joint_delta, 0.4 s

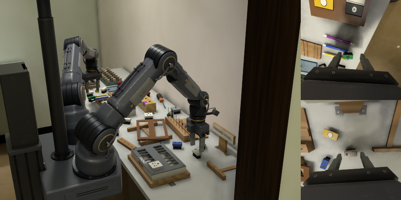R joints -22 56 -12 83 -13 47 21, 534 -77 814, 0 0 -100, 5 -100 0, 59. L joints 66 45 5 48 -17 66 -136, 298 762 849, -3 8 -100, -98 -22 1, 59. Torso joints 485. Base. Camera -200 -1285 1576, 37 86 -36, 92 -40 -2

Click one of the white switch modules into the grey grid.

R500500500500500500500500 L512624500304504557469500 B500500500
